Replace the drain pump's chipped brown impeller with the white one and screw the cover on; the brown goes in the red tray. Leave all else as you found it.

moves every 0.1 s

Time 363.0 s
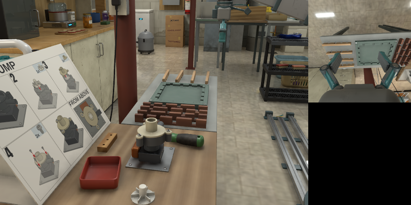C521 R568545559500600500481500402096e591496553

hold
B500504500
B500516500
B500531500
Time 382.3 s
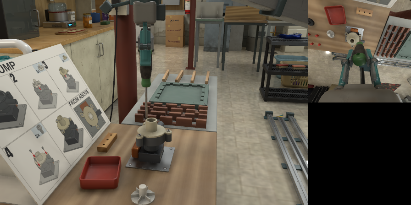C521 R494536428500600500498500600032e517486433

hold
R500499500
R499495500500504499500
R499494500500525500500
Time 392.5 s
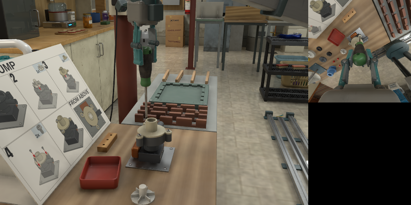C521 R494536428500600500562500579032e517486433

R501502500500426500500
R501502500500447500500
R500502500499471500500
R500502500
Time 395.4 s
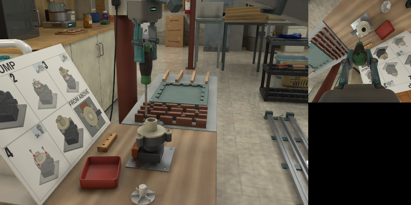C521 R494535428500600500426500433032e517485433

R500499499500577500500
R500500499500573500500
R500504500500552500500
R500507500500524500500
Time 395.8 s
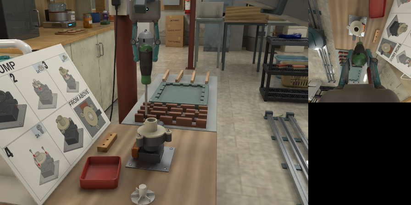C521 R494535428500600500400500509032e517485433

R500506500500485500500
R500503500500454500500
R500502501500434500500
R499502501500426500500
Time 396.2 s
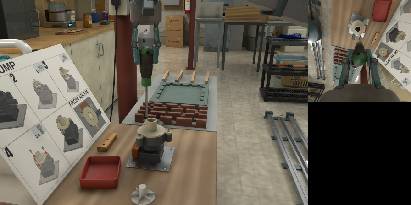C521 R494536428500600500403500475032e517486433

R499502501500423500500
R499502501500422500500
R499502500500422500500
R499502500500423500500
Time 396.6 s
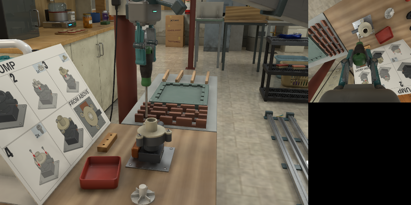C521 R494536428500600500459500409032e517486433

R499502500500423500500
R499502500500423500500
R499502500500422500500
R499502499500422500500
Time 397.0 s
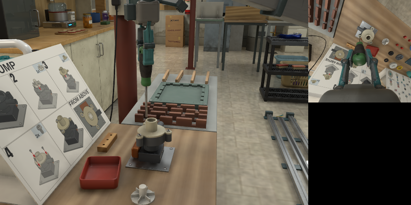C521 R494536428500600500545500411032e517486433

R499502499500422500500
R499502499500423500500
R499502499500423500500
R499502499500422500500
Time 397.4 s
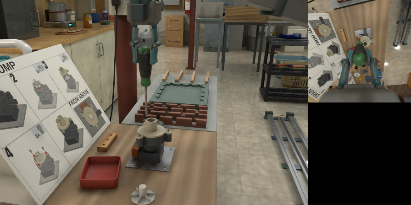C521 R493536428500600500598500479032e517486433

R500502499500422500500
R500502499499422500500
R500502499499423500500
R501502499500423500500
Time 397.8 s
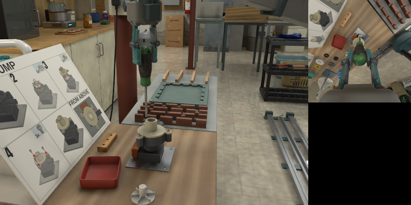C521 R493536428500600500578500563032e517486433

R501502499500423500500
R501502499500426500500
R500502500500447500500
R500502500500471500500
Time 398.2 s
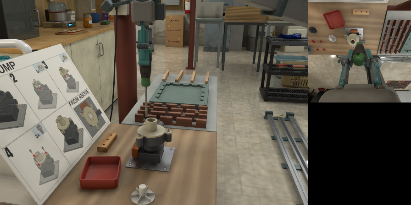C521 R494536428500600500507500600032e517486433

hold
hold
hold
hold
R500498500
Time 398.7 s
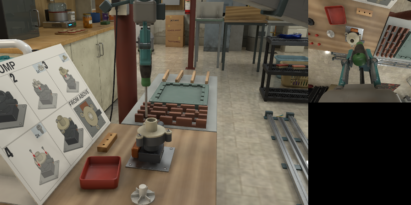C521 R494536428500600500498500600032e517486433

R500495500500504500500
R499494500500525500500
R499495501500549500500
R499498501500567500500
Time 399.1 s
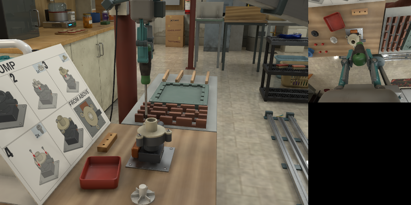C521 R494534428500600500531500595032e517484433

R499500501500574500500
R500500500500576500500
R500500500500576500500
R500500501500577500500
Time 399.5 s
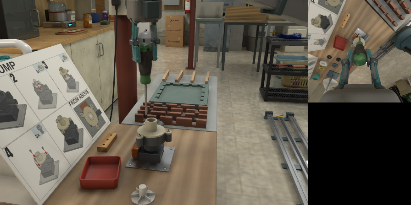C521 R493534428500600500593500537032e517484433

R500499501500577500500
R500499501500577500500
R500499501500577500500
R500500501500577500500
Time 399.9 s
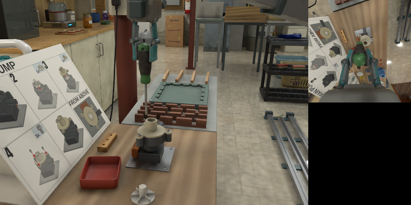C521 R493534428500600500587500451032e517484433

R501500501500577500500
R501500500500576500500
R501500500500576500500
R501500500500577500500
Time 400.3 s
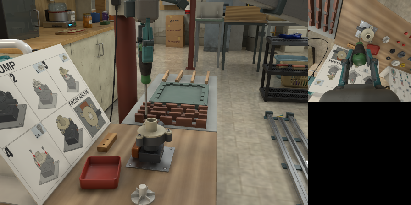C521 R494534428500600500517500401032e517484433

R501500500500577500500
R501500500500577500500
R501500499500577500500
R500500499500577500500
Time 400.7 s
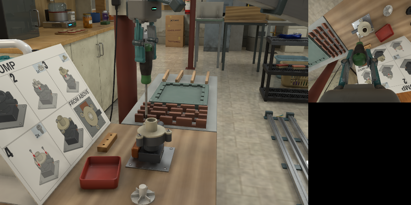C521 R494534428500600500434500425032e517484433

R500499499500577500500
R500499499500577500500
R500500499500573500500
R500504500500552500500
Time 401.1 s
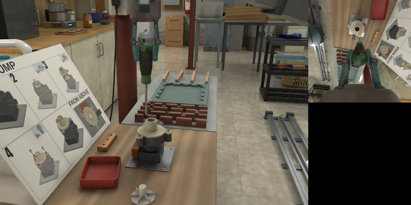C521 R494534428500600500400500502032e517484433

R500507500500524500500
R500506501500485500500
R501503500500454500500
R500502501500433500500
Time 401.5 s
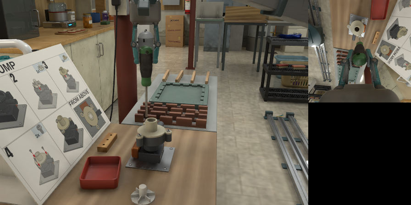C521 R494536428500600500401500485032e517486433

R500502501500426500500
R499502501500423500500
R499501501500423500500
R499502500500423500500
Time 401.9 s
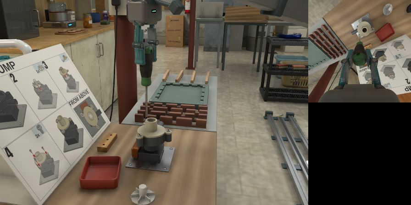C521 R494536428500600500449500414032e517486434

R499502500500423501500
R499502500500423501500
R499502500500422500500
R498502499500422500500
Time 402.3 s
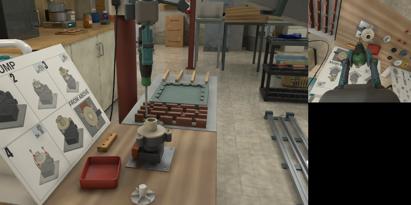C521 R494536428500600500535500406032e517486434

R498502499500423500500
R499502499500423500500
R499502499500423500500
R500502499500422500500
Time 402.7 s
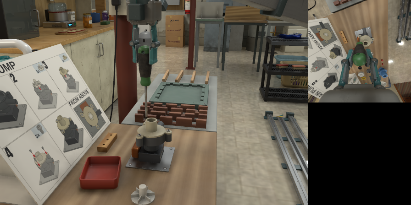C521 R493536428500600500595500468032e517486433

R500502499500422500500
R500502499499423500500
R500502499499423500500
R500502499500423500500
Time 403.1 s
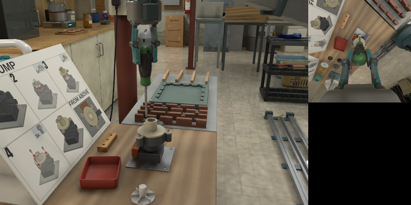C521 R493536428500600500584500554032e517486433

R501502499500423500500
R501502499500423500500
R501502500500427500500
R500502500500447500500
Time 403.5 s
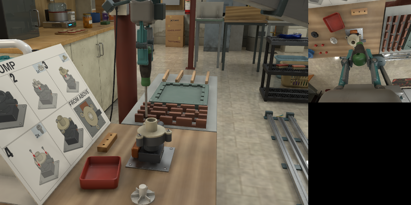C521 R494536428500600500514500599032e517486433

R500502500500471500500
hold
hold
hold
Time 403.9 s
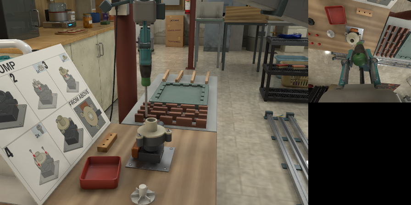C521 R494536428500600500498500600032e517486433

hold
R500498500
R500495500500504500500
R500494500500525500500
R499495500500549500500
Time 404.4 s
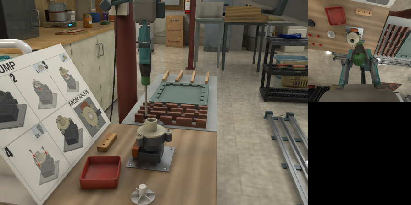C521 R494535428500600500505500600032e517485433

R499498501500567500500
R499500501500574500500
R500500501500576500500
R500500500500577500500
